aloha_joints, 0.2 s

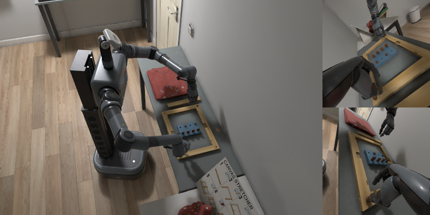R joints 69 84 -93 102 129 -33 -59, 529 -299 50, 0 0 -100, 44 90 0, 12, tips 17 26 123, 25 66 125, 6 44 75, -13 40 66. L joints 41 46 -41 102 76 -65 -24, 577 89 105, 1 -1 -100, -32 95 -1, 12, tips 16 -27 123, 25 -66 125, 6 -44 75, -13 -41 66. Torso joints 662. Base. Camera 430 -1116 1575, -3 61 -79, 100 7 2
[0.711, 0.811, -0.721, 1.778, 1.334, -1.129, -0.422, 0.13, 0.016, -0.027, 0.123, 0.025, -0.066, 0.125, 0.006, -0.044, 0.075, -0.013, -0.041, 0.066, 1.207, 1.465, -1.627, 1.778, 2.255, -0.582, -1.037, 0.13, 0.017, 0.026, 0.123, 0.025, 0.066, 0.125, 0.006, 0.044, 0.075, -0.013, 0.040, 0.066, 0.662, 0.000, 0.000, 0.000]

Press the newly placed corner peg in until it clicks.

[0.718, 0.805, -0.724, 1.767, 1.335, -1.132, -0.424, 0.12, 0.017, -0.027, 0.124, 0.026, -0.067, 0.125, 0.006, -0.044, 0.075, -0.013, -0.041, 0.066, 1.176, 1.441, -1.619, 1.749, 2.274, -0.575, -1.070, 0.13, 0.016, 0.026, 0.124, 0.025, 0.066, 0.125, 0.006, 0.044, 0.075, -0.013, 0.040, 0.066, 0.661, 0.000, 0.000, 0.000]
